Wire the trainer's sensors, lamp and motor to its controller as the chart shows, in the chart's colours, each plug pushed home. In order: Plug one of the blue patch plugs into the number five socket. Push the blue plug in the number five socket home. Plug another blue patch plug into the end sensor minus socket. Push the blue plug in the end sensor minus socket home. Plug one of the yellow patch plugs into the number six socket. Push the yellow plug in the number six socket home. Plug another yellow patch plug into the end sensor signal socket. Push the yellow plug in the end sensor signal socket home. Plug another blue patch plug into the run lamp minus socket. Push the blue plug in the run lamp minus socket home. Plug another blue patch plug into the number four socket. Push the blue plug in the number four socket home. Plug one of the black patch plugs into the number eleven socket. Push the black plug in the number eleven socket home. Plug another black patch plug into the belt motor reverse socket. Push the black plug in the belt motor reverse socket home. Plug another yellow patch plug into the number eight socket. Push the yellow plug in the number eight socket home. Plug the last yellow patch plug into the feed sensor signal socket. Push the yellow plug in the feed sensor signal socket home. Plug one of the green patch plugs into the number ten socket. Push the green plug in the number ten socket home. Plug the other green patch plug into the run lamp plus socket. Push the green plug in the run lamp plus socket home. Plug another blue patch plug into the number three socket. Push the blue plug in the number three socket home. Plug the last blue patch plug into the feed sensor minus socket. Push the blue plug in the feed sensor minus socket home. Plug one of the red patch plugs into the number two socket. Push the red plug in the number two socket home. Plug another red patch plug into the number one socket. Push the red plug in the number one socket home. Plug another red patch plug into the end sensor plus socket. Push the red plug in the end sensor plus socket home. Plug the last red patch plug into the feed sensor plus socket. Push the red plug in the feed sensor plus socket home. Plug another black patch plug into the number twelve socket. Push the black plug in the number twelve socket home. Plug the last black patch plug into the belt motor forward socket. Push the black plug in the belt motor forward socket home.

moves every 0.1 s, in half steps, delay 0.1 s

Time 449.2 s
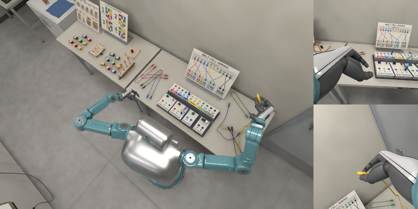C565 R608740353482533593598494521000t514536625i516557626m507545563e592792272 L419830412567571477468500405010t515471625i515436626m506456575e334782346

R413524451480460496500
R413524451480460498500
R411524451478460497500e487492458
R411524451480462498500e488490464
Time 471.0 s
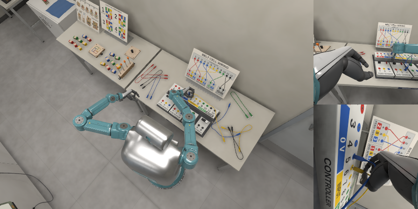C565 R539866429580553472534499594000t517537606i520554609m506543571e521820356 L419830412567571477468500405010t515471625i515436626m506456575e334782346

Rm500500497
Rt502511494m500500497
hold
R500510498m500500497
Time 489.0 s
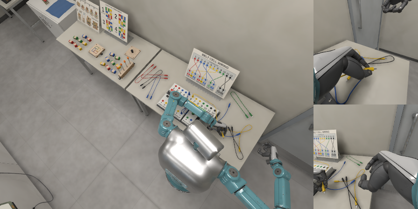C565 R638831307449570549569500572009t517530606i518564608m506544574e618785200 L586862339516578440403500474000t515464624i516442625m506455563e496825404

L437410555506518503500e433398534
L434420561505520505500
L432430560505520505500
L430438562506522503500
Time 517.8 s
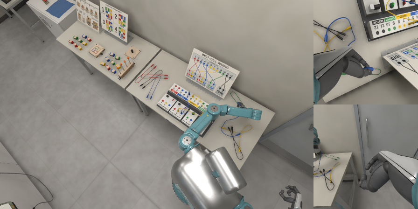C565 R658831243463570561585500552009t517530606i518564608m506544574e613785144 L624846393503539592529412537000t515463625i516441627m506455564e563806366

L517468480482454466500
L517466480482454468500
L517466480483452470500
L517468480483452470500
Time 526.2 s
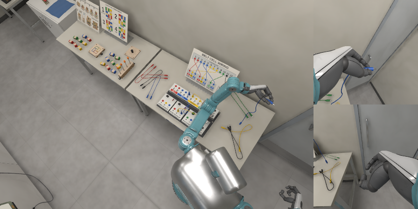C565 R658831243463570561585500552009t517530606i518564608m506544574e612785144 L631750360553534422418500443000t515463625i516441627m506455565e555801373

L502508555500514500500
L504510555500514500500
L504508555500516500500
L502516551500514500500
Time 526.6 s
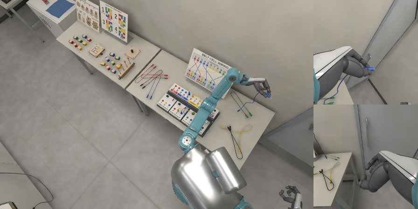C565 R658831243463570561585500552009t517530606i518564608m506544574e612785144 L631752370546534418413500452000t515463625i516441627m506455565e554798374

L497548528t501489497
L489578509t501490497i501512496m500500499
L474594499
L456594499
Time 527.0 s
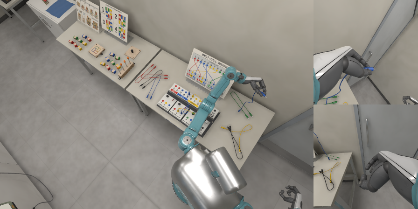C565 R659831243463570561585500552009t517530606i518564608m506544574e613785144 L628766375542534416411500455000t515463626i516441627m506455564e551807375

L436596494t502487496i502513496
L426590495502502502500t502485495i503514495
L434570498512506503500t502484495i503515495m500500499
L447554504520510502500t502483494i503517494
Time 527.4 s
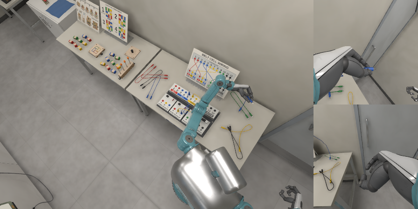C565 R658831243463570561585500552009t517530606i518564608m506544574e613785144 L614784374541537417410501456000t515463625i517441627m506455564e538825376

L446556510528514505500t502482494i502519493
L438568517535518510500
L429578524541522513500t502483494i502518493
L426582525545524513500t502481494i503519493e434500514
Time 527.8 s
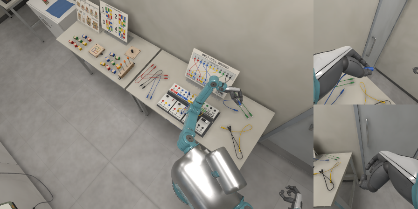C565 R658831243463570561585500552009t517530606i518564608m506544574e612785144 L601799377529558424405504468000t515463625i516441627m506455563e528828377

L425584523547526512500e419494517
L423582519549528512500e410486515
L423578517549528510500e410488509
L422572511550530506500
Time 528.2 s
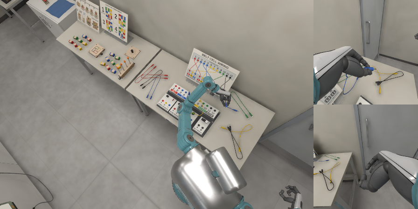C565 R658831243463570561585500552009t517530606i518564608m506544574e613785144 L586815381512580442401504485000t515462626i517441627m506455563e514827380

L421568505552530504500
L419564500552530500500
L414562494551528498500
L411562487551528494500e413538449
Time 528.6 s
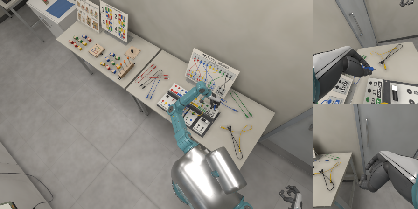C565 R658831243463570561585500552009t517530606i518564608m506544574e612785144 L567832383502598479401504510000t515462626i517441627m506455563e491829375

L408562481552526490500e424564427
L404564476550524488500e429582403
L403566472548520488500e422578380
L405568471546516487500t504481493e430574357
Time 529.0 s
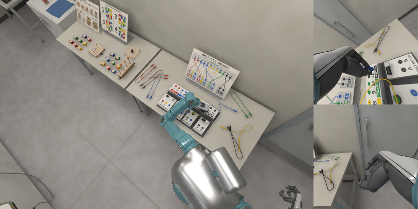C565 R658831243463570561585500552009t517530606i518564608m506544574e613785144 L550844380508599511404505528000t515462626i517441627m506455563e479841362

L415568474542512489500
L428570477535510490500
L446568483527508493500
L461564489523506497500
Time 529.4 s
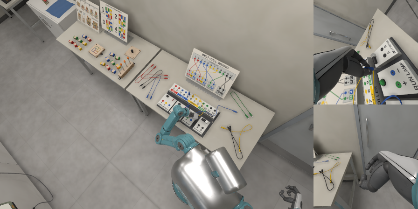C565 R658831243463570561585500552009t517530606i518564608m506544574e612785144 L532859375519590539408503538000t516462625i517441627m506455563e468856323

L477554493516504498500
L484540496512502499500t502486495i501515495
L492522499506502501500t502490497i500511497
hold
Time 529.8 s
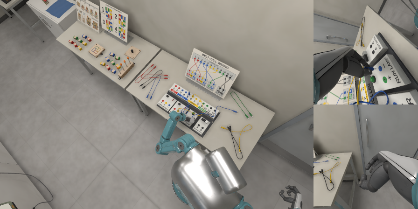C565 R658831243463570561585500552009t517530606i518564608m506544574e612785144 L528868375521586547409500540000t516463625i516441627m506455563e468858310

Lm500500501
Lt501490497i502512496
hold
hold
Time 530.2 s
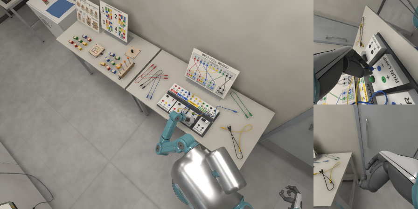C565 R658831243463570561585500552009t517530606i518564608m506544574e612785144 L528868375521586547409500541000t516463626i516441627m506455564e468858311

hold
hold
hold
L502510500503496494500t500489497
L502518500505492491500e505502460
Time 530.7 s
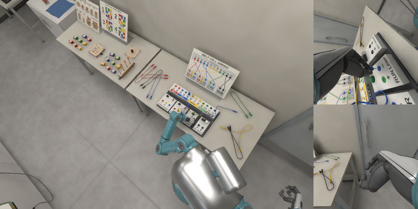C565 R658831243463570561585500552009t517530606i518564608m506544574e612785144 L529868375521585548408501540000t516463626i516441627m506455564e469858309

L500518500505494493500e496494467
L498512500e488490484
L500510500e493494493
L500510500
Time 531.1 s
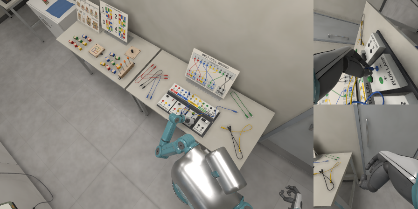C565 R658831243463570561585500552009t517530606i518564608m506544574e612785144 L529871375523583550407503537000t516463626i516441627m506455564e468857305

hold
hold
hold
L500504500e494496499
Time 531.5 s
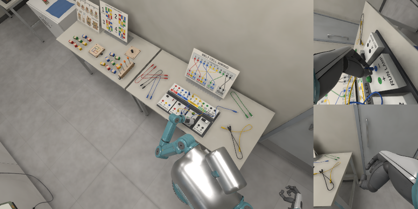C565 R658831243463570561585500552009t517530606i518564608m506544574e613785144 L529872375523583550407503537000t516463626i516441627m506455564e468857304

L500506500t499489497e486490498
L498508500e484486498
L498508500t501487496i502512496e486488498
L498508500t502485495i502514495e490492499
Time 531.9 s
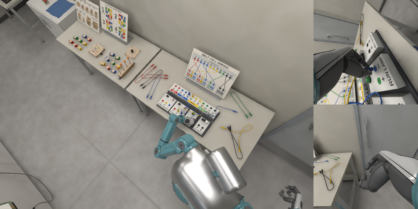C565 R658831243463570561585500552009t517530606i518564608m506544574e612785144 L529873375523583550407503537000t514463626i516441627m506455564e466855304

L500508502t502484495i502515495m500500499
Lt503483494i503517494
Lt503482494i503519494
Li503519493
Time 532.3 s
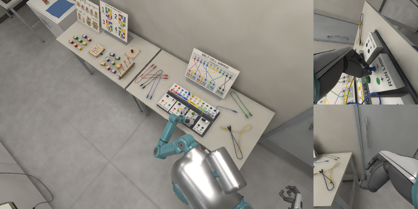C565 R658831243463570561585500552009t517530606i518564608m506544574e613785144 L529874375523583550407503537000t514462625i515441627m506455563e465854304

hold
hold
Lt502490497i502510497
Lt500499500i500499500
Lt500501500i500499500
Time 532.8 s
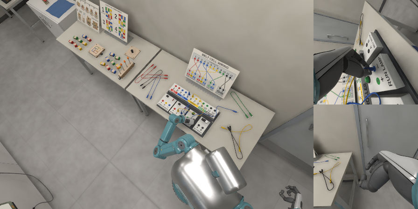C565 R658831243463570561585500552009t517530606i518564608m506544574e612785144 L529874375523583550407503537000t514463626i516440627m506455563e465854304

Lt500501500i500499500
Lt500502500i500499500
L500502500t500503500i499498500
Lt501507499i499494499m500500502
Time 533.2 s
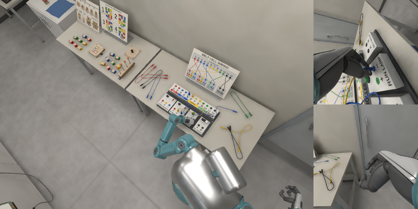C565 R658831243463570561585500552009t517530606i518564608m506544574e612785144 L529874375523583550407503537003t514465626i515439627m506455563e465854304

Lt501505499i499497499m500501507
Lt501502499i500500499m500500505
Lm500500503
L500494498506504497500m500502504
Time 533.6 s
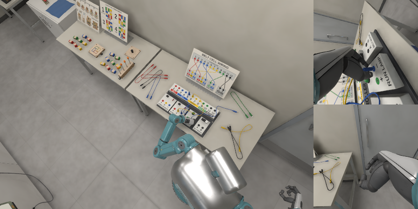C565 R658831243463570561585500552009t517530606i518564608m506544574e612785144 L529874375523583550407503537009t515470625i515436626m506456568e465854304

L498484496519514490500i500502500m500502504e484484480
L498478496530520485500e473472471
L496476498532522484500m500499502e469466474
L496484498532522484500e479474475
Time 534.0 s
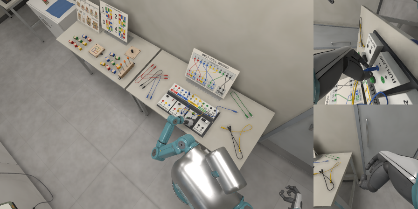C565 R658831243463570561585500552009t517530606i518564608m506544574e612785144 L529870375536571560413503549007t515469624i515437626m506458572e460850299

L496496500532524484500e499494474
L496502500526518487500m500499501
hold
L500500500504502498500
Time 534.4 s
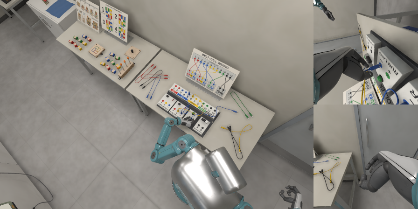C565 R658831243463570561585500552009t517530606i518564608m506544574e612785144 L529868375550556566420501560007t515469624i515438626m506457574e461849295

Lm500500501
hold
Lt501497500i501504500
Lt501495500i501506500e492492503
L498502498500500502500t500495500i501507500
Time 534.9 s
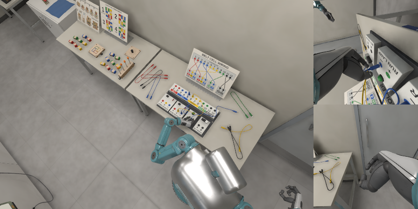C565 R658831243463570561585500552009t517530606i518564608m506544574e612785144 L529868375550556567420500560005t515468624i516440626m506457574e460849295

Lt500495500i501507500e490488503
Lt500495500i501507499
Lt500497500i500503499
Lt500494498i501508497m500500499
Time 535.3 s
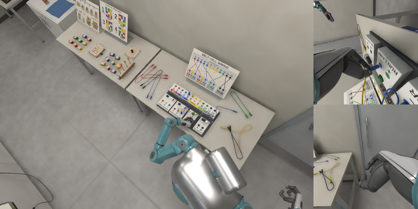C565 R658831243463570561585500552009t517530606i518564608m506544574e613785144 L528869374549556566420500560000t515464625i516446626m506457574e459847295

Lt501486495i502516494m500500497
Lt502481493i504521492
L500504500m500500497e496496502
L500508502t501488496i502514495m500500497e492492503
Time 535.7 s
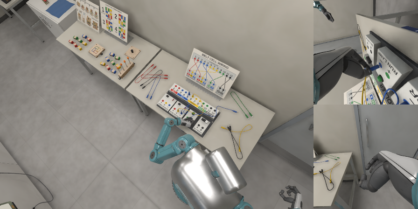C565 R658831243463570561585500552009t517530606i518564608m506544574e613785144 L528869374549556566420500560000t515463624i516448626m506457572e459847295

L500512502t501493498i502508498m500500497e494494503
L498512502t501492498m500500497
L498512502
hold
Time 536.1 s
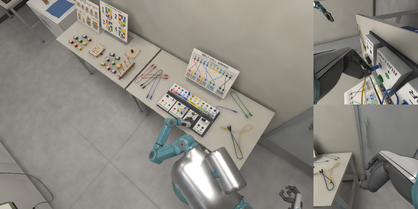C565 R658831243463570561585500552009t517530606i518564608m506544574e613785144 L528869374550555567420500560000t514463625i517448626m507456568e458846295

Lt502490497i501509497m500500501
hold
hold
L502514502
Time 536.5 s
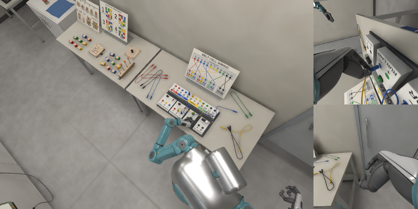C565 R658831243463570561585500552009t517530606i518564608m506544574e612785144 L528869374550555567420500560000t513464625i517449626m507456568e458846295

L504518502
L502520504
L500522504
hold
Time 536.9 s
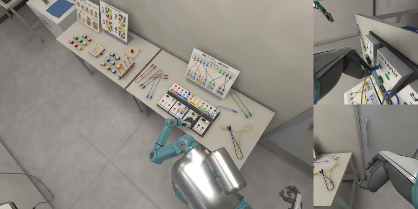C565 R658831242463570561585500552009t517530606i518564608m506544574e612785144 L529870374550555567420500560000t513463625i517448626m507456569e458846295

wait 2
L497520508
L495522507
L495524507
L495526507
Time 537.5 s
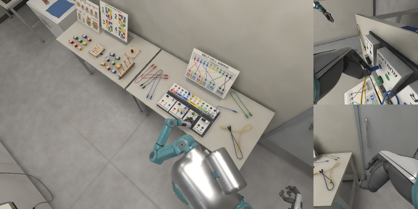C565 R658831242463570561585500552009t517530606i518564608m506544574e613785144 L529870374550555567420500560000t512463625i516448626m507456569e458847295

L497526510
hold
hold
L493524509
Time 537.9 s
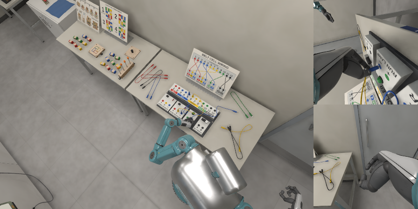C565 R658831242463570561585500552009t517530606i518564608m506544574e613785144 L529870374550554567420500560000t512463625i516447626m507456569e458847295

L495524507
L497524506
hold
L497522510
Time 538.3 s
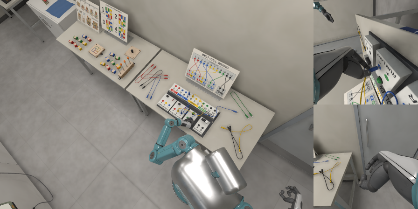C565 R658831242463570561585500552009t517530606i518564608m506544574e612785144 L529871374550555567420500560000t508464624i516447626m507456569e458847294

hold
hold
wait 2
Lt507494499i501505498m500500502
Lt507501500i499496500m500500504
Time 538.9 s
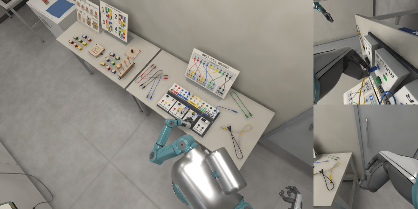C565 R658831242463570561585500552009t517530606i518564608m506544574e612785144 L529871374550555567420500560000t508464624i516447626m507456569e458847294

Lt507506500i499490500m500500505
Lt508506500i499487500
Lt507504500i499488498
Lt502502500i500494498
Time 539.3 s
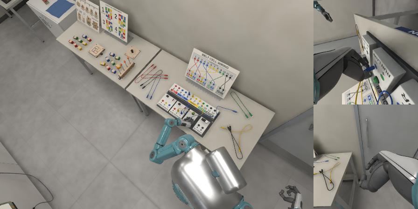C565 R658831243463570561585500552009t517530606i518564608m506544574e612785144 L529873375549556566420500560008t515470624i516438626m507457574e459847295

Lt499500500i500500499
Lt499500500i500502500
L499490494
L497478488i500501501
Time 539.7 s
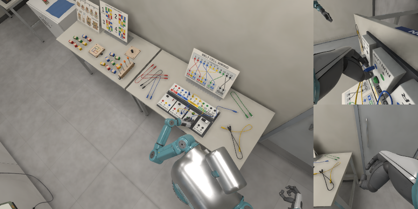C565 R658831243463570561585500552009t517530606i518564608m506544574e612785144 L529873375549556566420500560010t515471624i515435625m507456574e459847295

L496468485
L493462489
L493444493
L496432498502502498500
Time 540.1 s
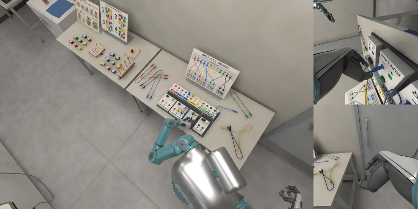C565 R658831243463570561585500552009t517530606i518564608m506544574e612785144 L527863372549556567420500560010t515471624i516436626m507456574e456843294

L502440504
L505460511
L505480509
hold
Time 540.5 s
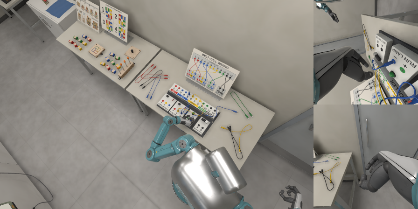C565 R658831243463570561585500552009t517530606i518564608m506544574e612785144 L528854373550556566420500560010t515471624i516436626m507456574e453841298

hold
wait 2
Lt500504501i499494501
Lt499517502i498481502
Lt499531501i499469500
